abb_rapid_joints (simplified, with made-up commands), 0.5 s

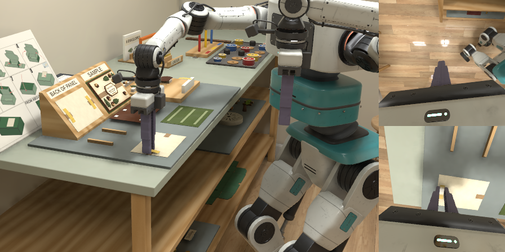R joints 96 -2 -113 46 -69 78 89, 583 -19 25, 0 0 -100, -70 -71 0, 15. L joints 139 64 -122 106 -67 98 3, 400 344 206, -1 0 -100, -57 -82 0, 0. Torso joints 286. Base. Camera 1100 1279 626, -41 -84 -36, -90 44 2
T_ROB_R: MoveAbsJ [96.4,-1.8,-112.9,45.9,-69.0,78.2,88.7], v10, fine, tool0;
T_ROB_R: g_MoveTo 14.8;
T_ROB_L: MoveAbsJ [139.1,64.1,-121.7,106.4,-67.0,97.8,3.2], v10, fine, tool0;
T_ROB_L: g_MoveTo 0.0;
Set_torso [286.2];
Set_base [0.0,0.0,0.0];

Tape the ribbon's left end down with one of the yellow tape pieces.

T_ROB_R: MoveAbsJ [96.5,-1.8,-112.8,46.0,-69.0,78.2,88.7], v10, fine, tool0;
T_ROB_R: g_MoveTo 29.8;
